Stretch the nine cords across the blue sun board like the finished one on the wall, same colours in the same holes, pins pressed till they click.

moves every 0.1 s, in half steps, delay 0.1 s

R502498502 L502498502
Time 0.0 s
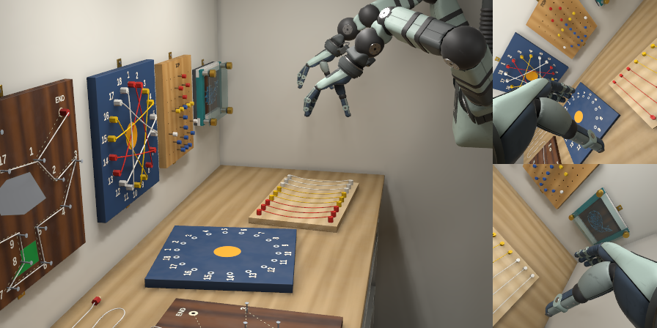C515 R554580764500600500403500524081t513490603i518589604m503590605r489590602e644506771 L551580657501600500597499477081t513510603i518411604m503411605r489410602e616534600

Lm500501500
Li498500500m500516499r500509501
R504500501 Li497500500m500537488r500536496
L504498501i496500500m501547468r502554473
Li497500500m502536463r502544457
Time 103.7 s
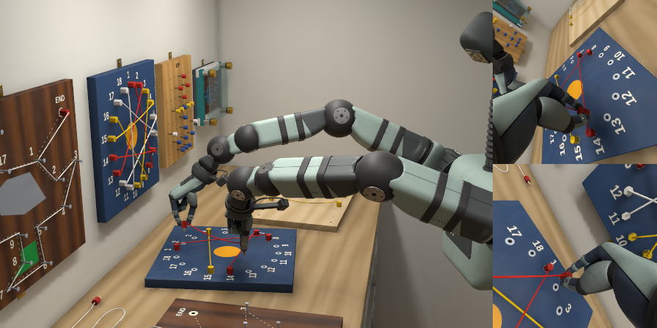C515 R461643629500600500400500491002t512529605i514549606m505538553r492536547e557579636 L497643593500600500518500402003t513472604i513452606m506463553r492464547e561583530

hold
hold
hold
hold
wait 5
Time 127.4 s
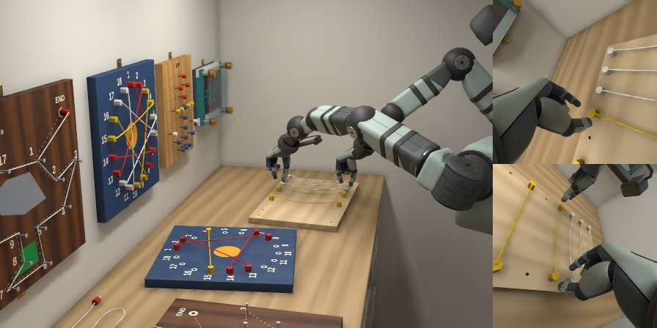C515 R574648725500600501434500576014t512521605i513558606m505537562r492534556e646557702 L524648739500600500566500425014t513479605i513442606m505464562r492466556e576589659

R496532497t500507500i500494500 L500530502t500493500i500506500
R500532498i500494500 L502530500t500493500i500506500
R502524500t500506500i500493500 L504522497t500494500i500507500
R502516500t500505500i501493500 L504514497t500494500i501507500
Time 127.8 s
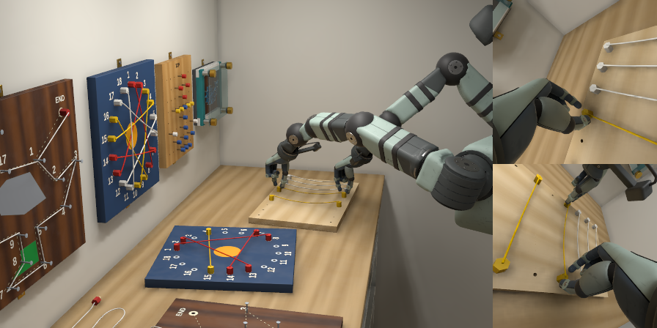C515 R573655725500600501434500575006t512527605i513553606m505537562r492534556e642560703 L524654740500600500566500425005t513473605i513448606m505464562r492466556e575592660

Rt500500499i501493500 Lt500498500i501507500
Rt501504499i501495499 L502502498t500493498i501508498
R502500500t501511497i502490496m500500499r500500499 Lt501486496i502514495m500500498r500500498
Rt501516496i502486495m500500497r500500497 Lt501481494i503518493m500500497
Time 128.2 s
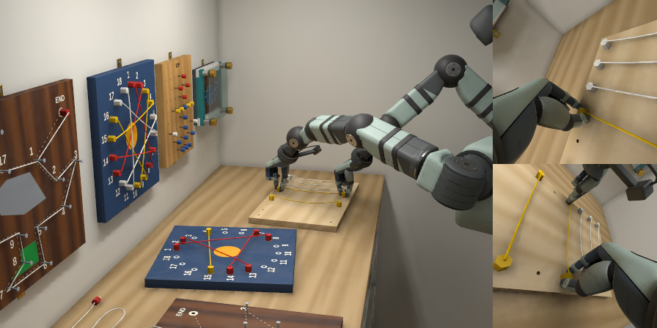C515 R573656725500600501434500575004t512527605i513549606m505537562r492534556e642561703 L524655740500600500566500425003t513472605i513451607m505464562r492466556e575593660

Rt501517495i502485494 Lr500500497
Rm500500497 Lm500500497
Rm500500497r500500498 Lm500500497r500500498
Rr500500498
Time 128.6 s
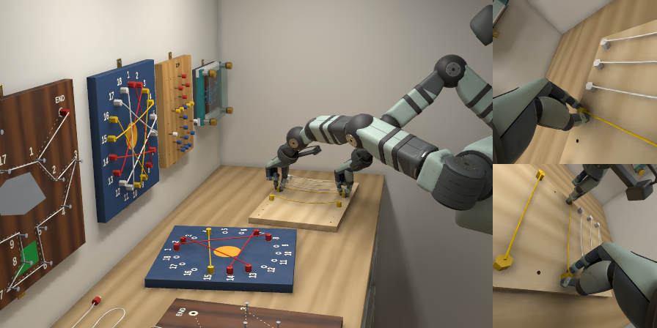C515 R573656725500600501434500575002t512528605i513548606m505537559r492534553e642560703 L524655740500600500566500425001t512471605i513451606m505463559r492466553e575593660

Lm500500497r500500498
Rm500500497r500500498
hold
R502498500 Lm500500498r500500498
R502494500m500500498r500501498 L504496497
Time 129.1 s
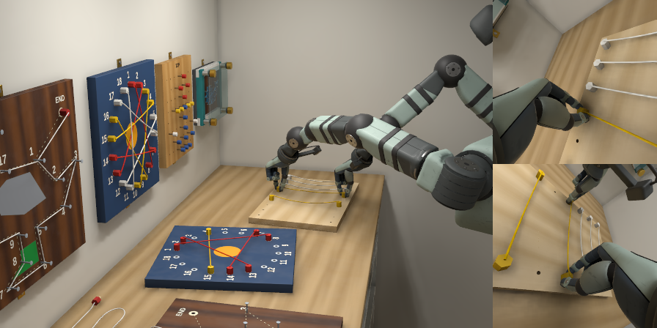C515 R573656725500600501434500575002t512528605i513548606m505537555r492534550e642560703 L524655740500600500566500425001t512471605i513451606m505463555r492466550e575593660

R502486500 L504488497
R502472498 L502474498t502483494m500499498r500499498
R502458500500502502500m500501499r500501499 L501460496
R503452510500506502500 L498452488500504502500
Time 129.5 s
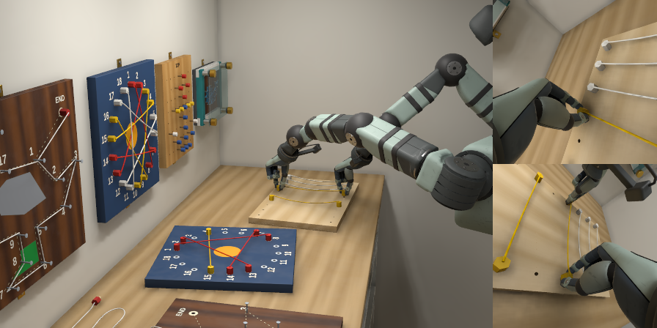C515 R573652725500600501434500575002t512528605i513548606m506537554r492535548e644558702 L524652740500600500566500425002t512471605i513451606m505463553r492466548e576590660

R503452520500510500500 L493452479500510502500
R498460533500514500500 L488460469500516500500r500499499
R493470541500518500500 L487472461500518500500
R493486539500516500500 L489486465500514500500
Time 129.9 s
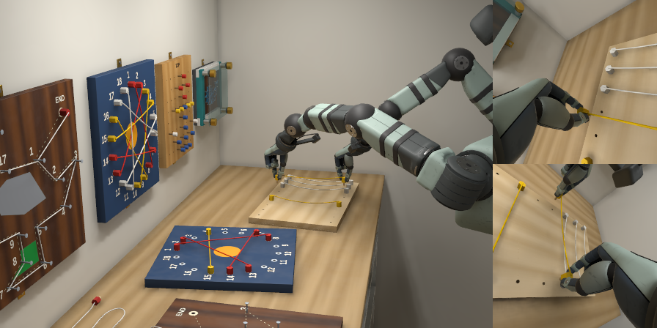C515 R573643730500600501440499580002t512528605i513548606m506538553r492536548e646556702 L522644736500600500560500420002t512471605i513451606m505462552r492465547e572583653

R495494527500510500500 L495494474500510500500
R500498514500506500500
L503496496500502500500
hold
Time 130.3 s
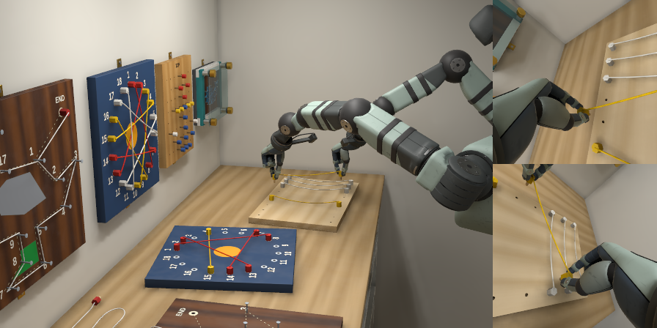C515 R572642736500600500446500584002t512528605i513548606m506538553r492536548e645557703 L520643731500600500554500416002t512471605i513451606m505462552r492464547e570581650

hold
hold
B500501502
B498508512
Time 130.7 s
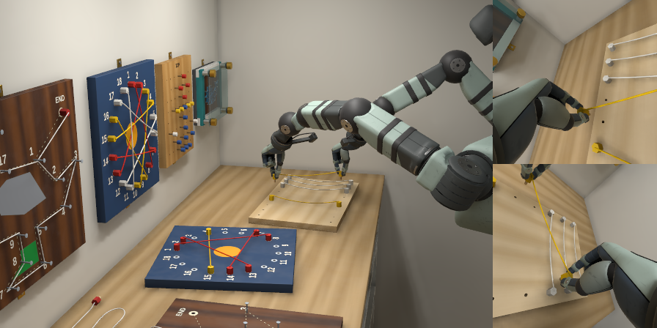C515 R572642736500600500446500584002t512528605i513548606m506538553r492536548e645557703 L520642731500600500554500416002t512471605i513451606m505462552r492464547e570580650

B494519529
B490530546
B488538558
B487540562
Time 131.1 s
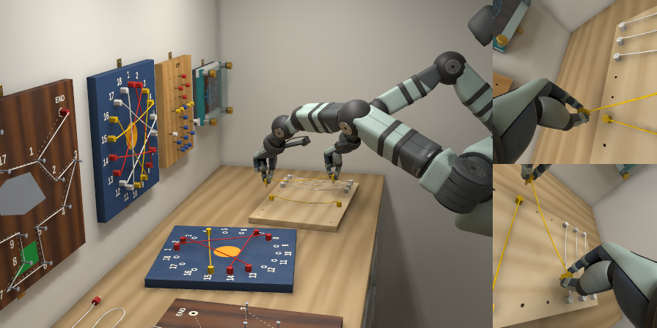C515 R562643723500600500440500580002t512528605i513548606m506538553r492536548e637557694 L511643715499600499560500420002t512471605i513451606m505462552r492464547e566580636

B488537558
B491529546
B495518528
B498508513
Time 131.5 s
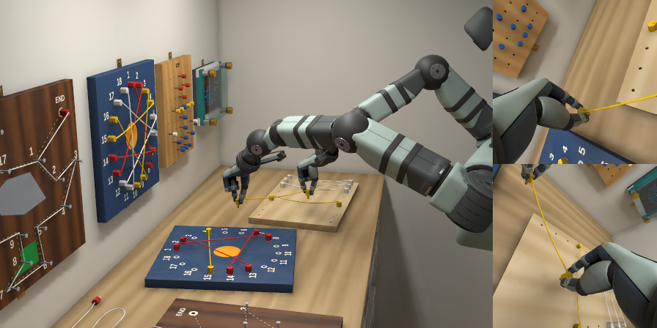C515 R540642684500600501427499568002t512528605i513548606m506538553r492536548e619557671 L491642667500600501573500432002t512471605i513451606m505462552r492464547e560580601

B500510515
B500521531
B499534550
B498542561
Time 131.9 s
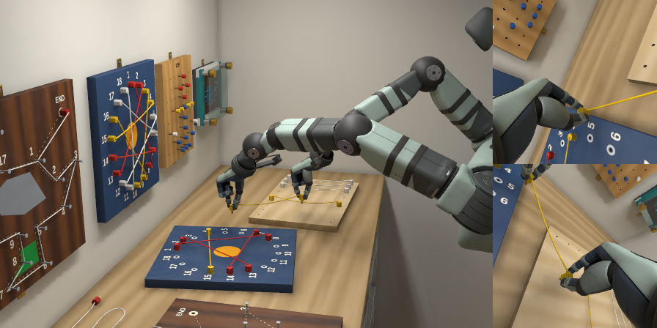C515 R534643674500600499423500563002t512528605i513548606m506538553r492536548e610557660 L486643653499600499578500437002t512471605i513451606m505462552r492464547e558581585

B498544563
B499539555
B499529542
B499516524
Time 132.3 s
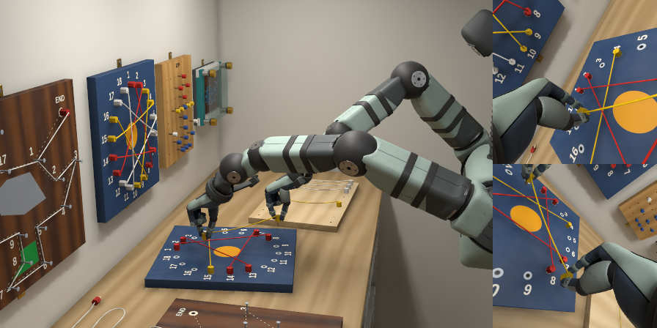C515 R517642631500600501413500549002t512528605i513548606m506538553r492536548e596557636 L473643603500600501588500452002t512471605i513451606m505462552r492464547e556580554

hold
hold
hold
L501500496
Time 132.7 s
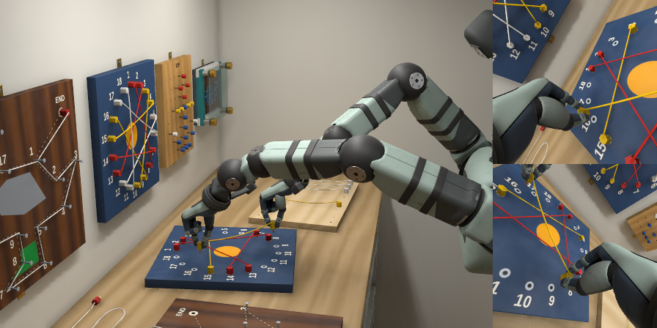C515 R516642627500600500412500547002t512528605i513548606m506538553r492536548e595557634 L473642598500600500589500454002t512471605i513451606m505462552r492464547e557581552

hold
hold
hold
hold
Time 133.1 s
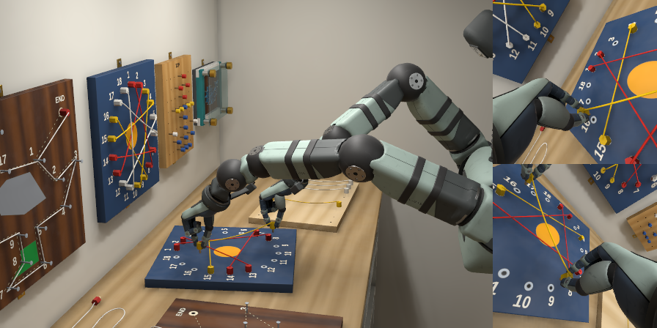C515 R516643626500600501411500547002t512528605i513548606m506538553r492536548e595557634 L473643597500600500589500454002t512471605i513451606m505462552r492464547e557580551

hold
hold
hold
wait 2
R506500501498500502500 L499500496502500500500
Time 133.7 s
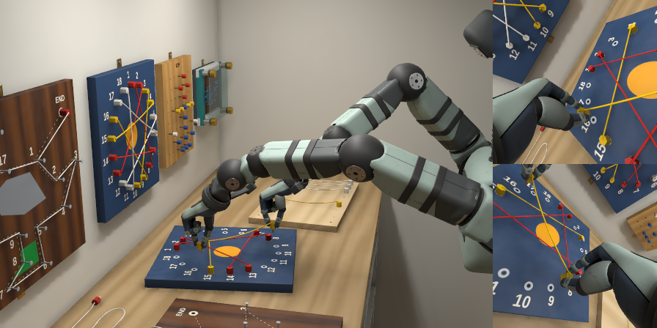C515 R516643626500600500411500547002t512528605i513548606m506538553r492536548e595557634 L473643597500600500589500454002t512471605i513451606m505462552r492464547e557580551

R511504505499498504500 L495502493
R513510506497498506500 L492510487504498497500
R515520508495498507500 L490518485506498497500
R511528507497498504500 L492526489506498499500
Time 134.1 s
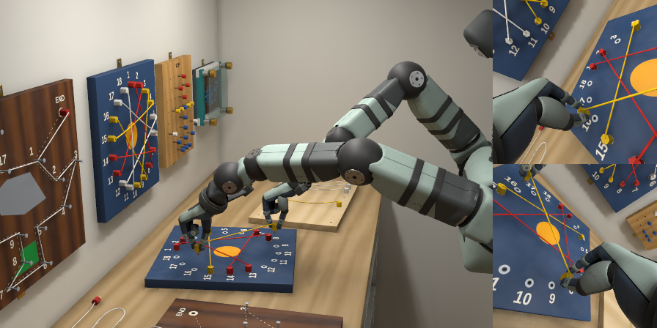C515 R518645627496600498411497545002t512528605i513548606m506538553r492536548e596557637 L471645595501600503589500455002t512471605i513451606m505462552r492464547e555583550

R507532505 L497528494
R504528501 L502524498
R504520501 L502518500
R504510501
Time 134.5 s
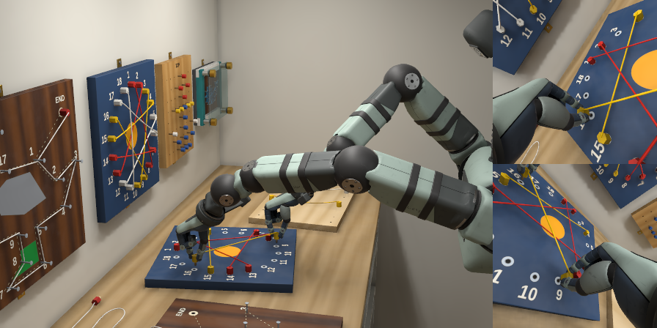C515 R518651628496600498411497545002t512528605i513548606m506538553r492536548e594559637 L470650594501600504589501455002t512471605i513451606m505462552r492464547e554586549

hold
R502500500 L504498499
hold
hold
hold
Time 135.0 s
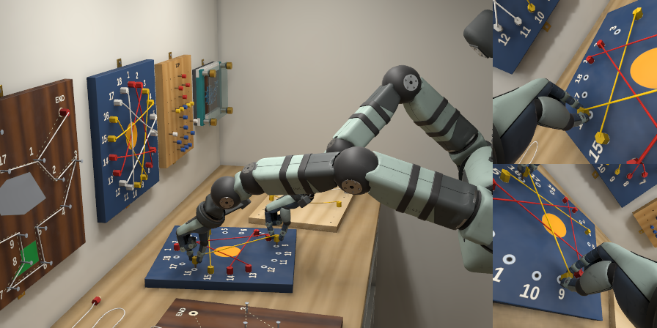C515 R518652628496600498411497545002t512528605i513548606m506538553r492536548e593559637 L470651594501600504589501455002t512471605i513451606m505462552r492464547e554586549

R502498502t502517494i503484494r500501499
L502500498t502482494i503519493
R501500504 L500502498
R501504504i502483493 L500504498
R501508504 L500506500
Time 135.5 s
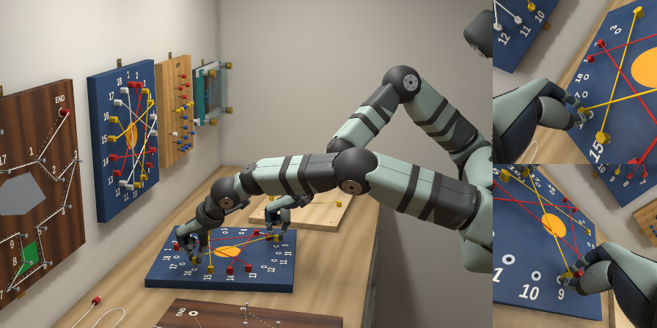C515 R518652628496600498411497545002t512529605i514549606m506538553r492537547e593559638 L469651594501600504589501455001t511471605i517452607m505462552r492464547e554587549

R501508504 L500508500
R502506502 L502508500t505482493
R504506501 L504506499
L504506499t506482494
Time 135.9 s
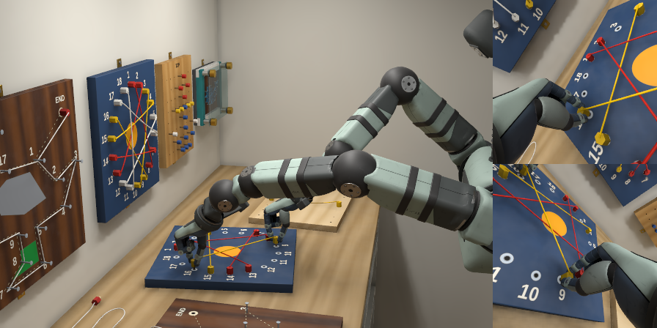C515 R518653629496600498411497545002t512529605i513548606m506538553r492537547e592560638 L469652594501600504589501455001t510470605i517452607m505462552r492464547e553588549

R502504500
R502504500 Lt507482494i499519492
hold
hold
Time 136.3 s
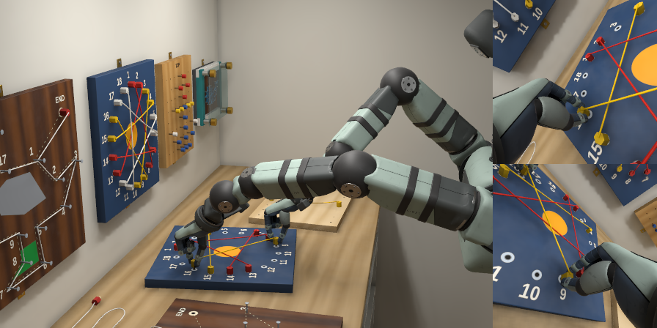C515 R518654629495600498411497545002t512529605i513548606m506538553r492537547e592560638 L469653594501600504589501455000t511470605i519452607m505462552r492464547e553588549

L504504499t507482493i497519491
Lt508482493
hold
Lt509482493i499519492
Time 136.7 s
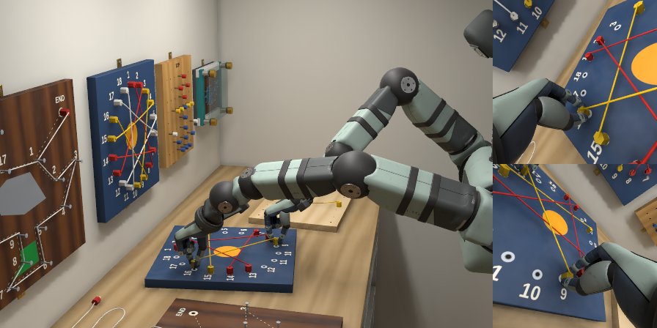C515 R518654629496600498411497545002t512529605i513548606m506538553r492537547e592560638 L469653594501600504589501455001t512471605i517452607m505462552r492464547e553588549

hold
hold
hold
hold
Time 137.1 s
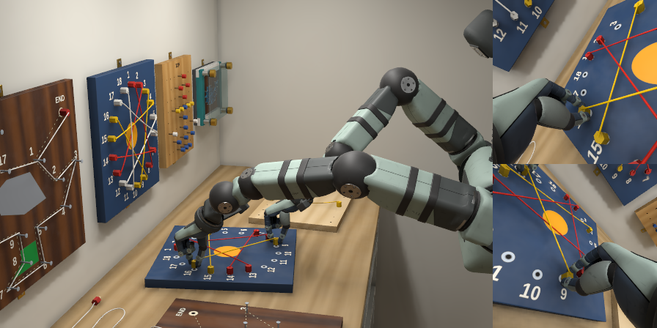C515 R518654628496600498411497545002t512529605i513548606m506538553r492537547e592560638 L469653594501600504589501455002t515471605i518451607m505462552r492464547e553588549

hold
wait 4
Rt503518494i503482493 L504502501t504480493i499521491
R504502501500502502500t503519493i503481492 L504502501500498498500t504479492i499522490
R504504501500510502500 L504504499500490498500
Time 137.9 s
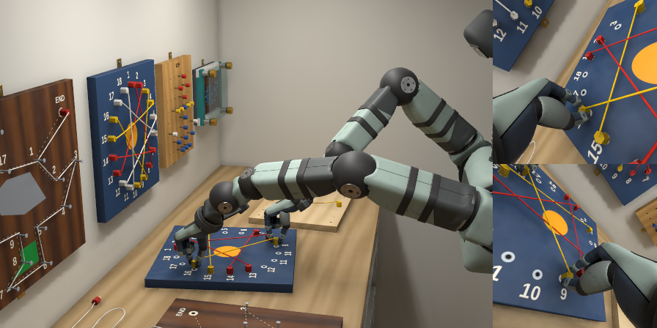C515 R518654629495600498411497545002t512529605i514548606m506538553r492537547e592560637 L469653594501600504589501455002t516471605i515451607m505462552r492464547e553588549

R504504501500518500500 L504506499500482500500i503519492
R502504500500524500500 L504506499500476500500
R502504500498528500500t505518494i500480491 L504506499500472500500t499479492i503520492
R502504502498520500500 L504506501500480498500i499522490
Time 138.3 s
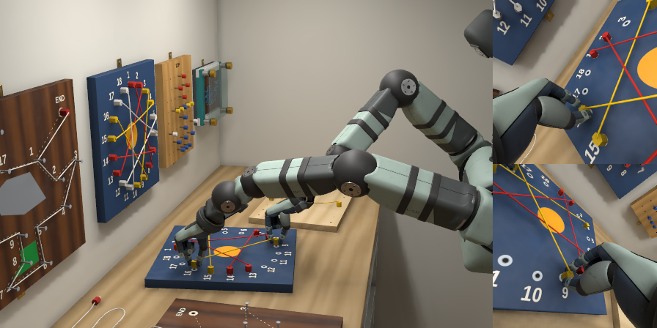C515 R518655628494600498418496557000t510530604i517548606m506538553r492537547e591562634 L469653593500600504595501468002t519471605i519451607m505462552r492464547e554588551

Rt507518494
R502504502500494500500 L502506502500504500500i504520492
R502504500502484500500 L504506499500516500500
R502504500502472500500 L504506499500528500500t499479492
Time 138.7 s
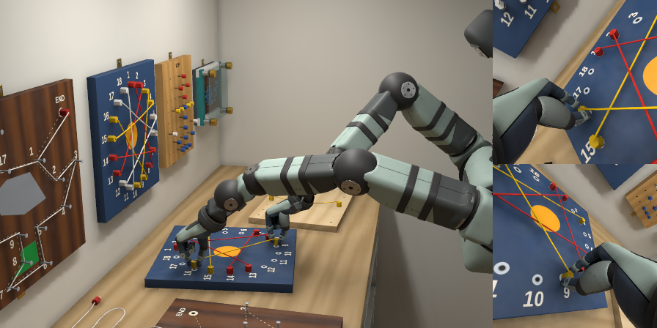C515 R518655629494600498419496559002t513528605i513548606m506538553r492537547e591562634 L469654594500600505596501471001t518471605i513452606m505462552r492464547e554588551

R502504500500464498500 L502508500500536500500
R502506502500462498500 L502508500500538500500t497480492
R502506502500464500500t501520493i504481492 L502508500500538498500
R502506500500468500500 L504508499500532498500
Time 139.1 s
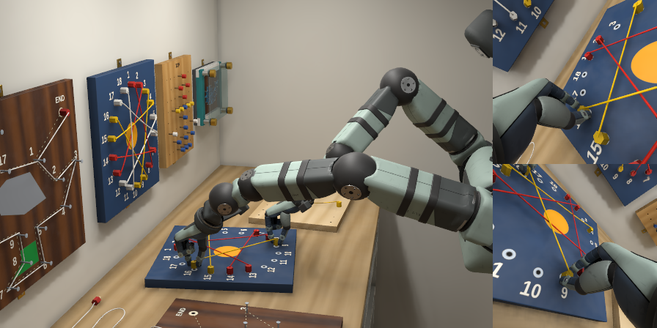C515 R518655629495600498408496538002t516529605i513548606m506538553r492537547e592560640 L469654594501600504586501448001t518470605i513451606m505462552r492464547e552590548

R502506500500478498500t499519493 L504508497500522500500
R502506500500494498500 L504508497500504500500t496480492i504521491
R502506500500510500500 L504510497498490498500
R502508500500524500500 L504510499498476498500
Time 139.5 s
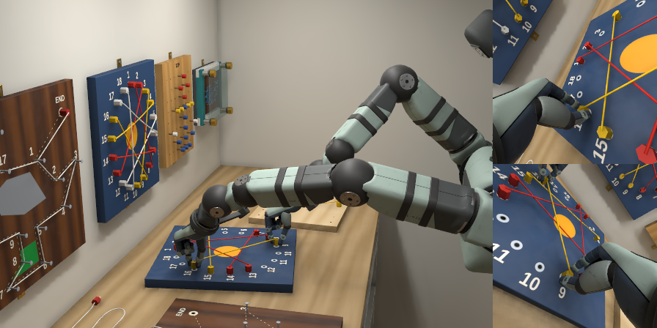C515 R518655629496600497404497528002t515529605i513548606m506538553r492537547e593560642 L469654594501600504580501440001t517470605i513451606m505462552r492464547e552591548

R502508500500532500500 L504510499500468498500
R502508500500524500500t499519493 L504510499500476500500
R502508500500512500500 L502508500500488500500t497480493i504522491
hold
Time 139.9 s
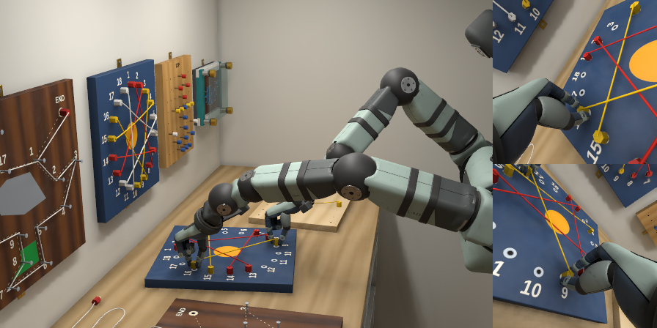C515 R518655629494600498410496544002t514529605i513549606m506538553r492537547e592561638 L469654594500600505589502454001t515470605i513451607m505462552r492464547e553589549

hold
R502506502500500498500 L502510498
hold
hold
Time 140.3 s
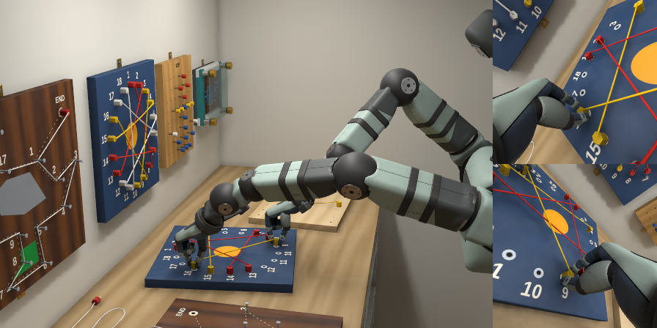C515 R518655629495600498411496545002t514529605i513549606m506538553r492537547e592561638 L469654594501600505589502455002t513471606i513452606m505462552r492464547e553589549

Rt499514495i503484494 Lt499484494i503516494
Rt500505499i501495499 Lt500494498i501506498
Rt500499500i500501500 Lt500501500i500499500
hold
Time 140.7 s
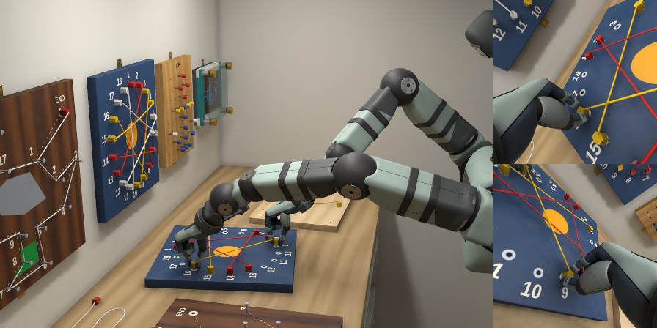C515 R518655629495600498411497545003t513528605i513550606m506538553r492537547e591561638 L469654594501600505589502455003t513472605i513451606m505462552r492464547e553589549

Rt500499500 Li500499500
Ri500501500 Lt500500499
Rt500497500i499502500 Lt500502500i499497500
Rt500493499i499506499m500499502r500499502 Lt500505499i499494499m500501502r500501503
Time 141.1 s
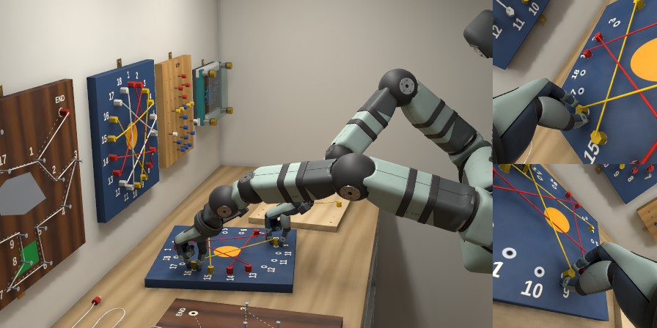C515 R518656629495600498411497545005t514527605i513552606m506538553r492537547e591561638 L469655594501600504589501455005t513474605i513449607m505462552r492464547e553589549

Rt499492499m500498504r500498505 Lt500506499i499492498m500501504r500502505
Rt499495499i500503499m500499506r500497505 Lt500503499i500496499m500501507r500502506
Rt499500500m500500505r500498506 Li500499500r500501505
Rm500500504 Lt499499500m500500503r500500504
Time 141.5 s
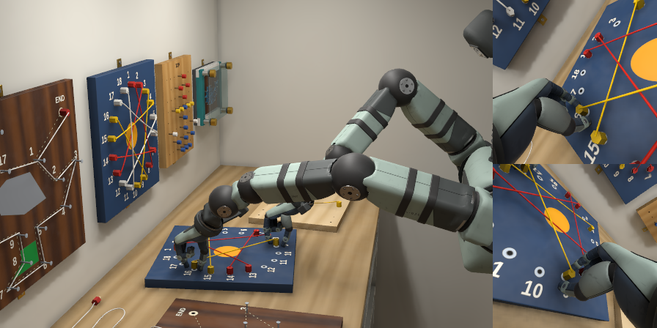C515 R518656629495600498411497545013t513520604i512556605m506536558r492534551e591561638 L469655594501600504589501455013t513478604i513443605m505464558r492466552e553589549

Rt500502500m500500504r500500503 Lm500500502
R502496500m500500502 L504494499i500501500m500500502
R502492500t500501500m500500502 L504490499t500499500r500500501
R502484500 L504484499m500500502
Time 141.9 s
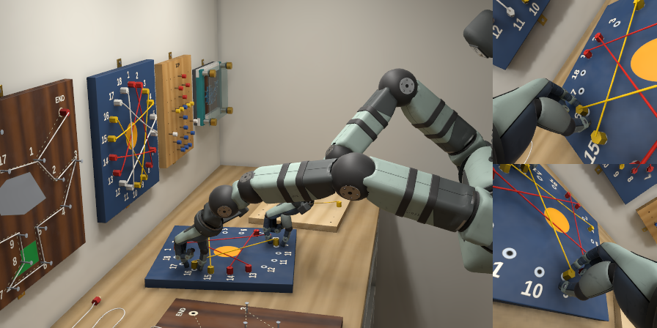C515 R518656629495600498411497545011t513522604i513556605m506536562r492534555e592561638 L469655594501600504589501455012t512478605i513443606m506464560r492466555e553589549

R502476502t500501500i500499500 L504478501498500500500t500498500i500503500
R502476502504500499500t500504500i500495500 L504476501497500504500t500495500i500506500
R502480502506500499500t500505500 L504480501497500508500t500495500
R500488500506500501500i501495500 L506488501t500495500i501506500
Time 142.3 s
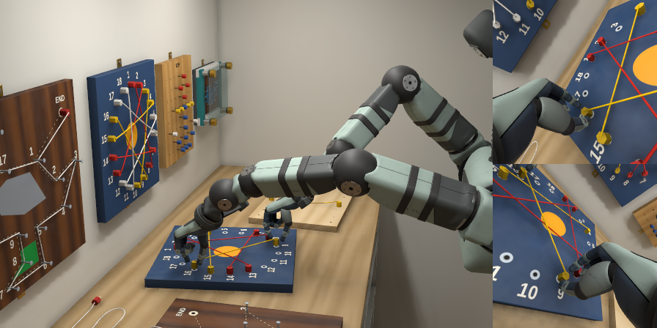C515 R518651629495600499411496545008t513525604i513554605m506536562r492534555e594559637 L469651594499600503589502455006t513474605i513447606m506464562r492466555e554585549

R500494500t500504500i501495500 L504494501499500504500t500495500i501506500
R500498502502500500500t500504500i501495500 Lt500495500i501506500
Rt500504500i500495500 Lt500495500i501506499
Rt500504500i500495500 Lt500495500i501505499
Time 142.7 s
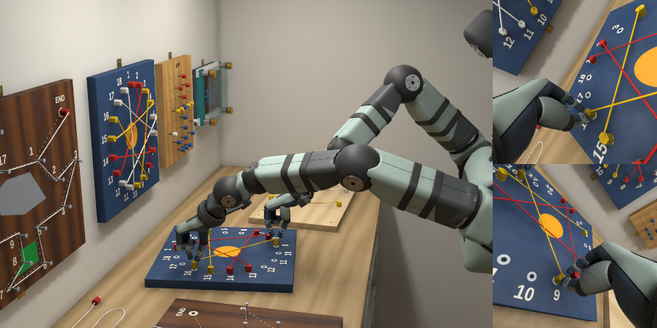C515 R518650629495600502411495545000t513530605i514548606m506536562r492534555e594559636 L469650594497600502589504455000t513469605i514454606m506464562r492466555e554584549

Rt500505500i501495500 L504498499t500495500
Rt500505500i501496499 Lt500497499i500503499r500500499
Lt500497499i500504499m500500498r500500498
R502500500t500504499i500495499m500500499r500500499 L504498499500500502500t500497499i500505499
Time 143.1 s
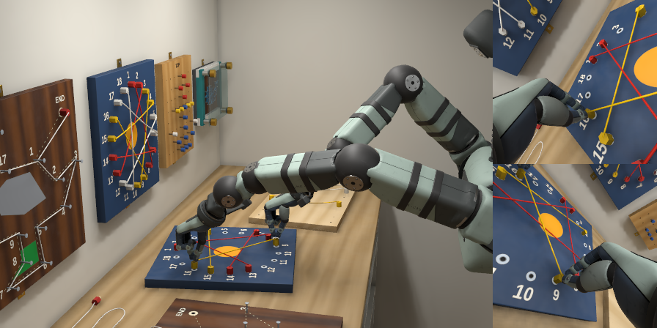C515 R518650629495600502411495545000t513533605i514543605m506536562r492534555e594559636 L469650594497600502589504455000t513466605i514456605m506464562r492466555e554584549

Ri500498499m500500498 L504500501m500500498r500500498
R504502497502500500500i500498499
R504506499t500505499i501496499r500500499 L502504502
R502508500m500500499 L502506500i500502500
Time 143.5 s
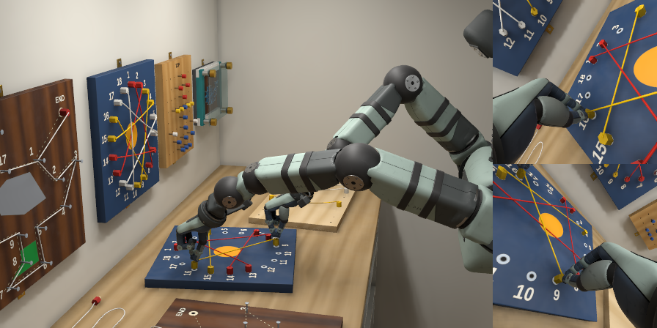C515 R518651629496600503411495545000t513534605i514544605m506536561r492534554e593559635 L469650594496600502589505455000t512467605i514458605m506464560r492466553e554584549

R502508500t500504499r500501499 L504508499m500500501r500500501
R502510502i501494498m500500499 L504506499t501494499i501504499
Rr500500499 L502506500m500499500r500499500
R503512504 L500510500m500500499
